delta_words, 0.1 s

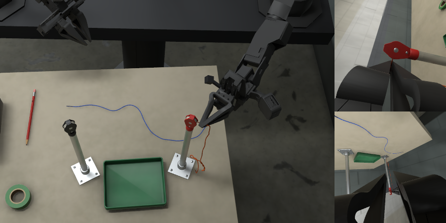R -170 994 703, 68 48 -55, 61 5 79, 14. L 119 885 416, -61 4 -79, 4 100 2, 1. Camera 1178, 4 89 45, 100 -4 0

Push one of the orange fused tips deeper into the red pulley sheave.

R right 0 tipaway 0 L right 0 tipaway 0 close 1
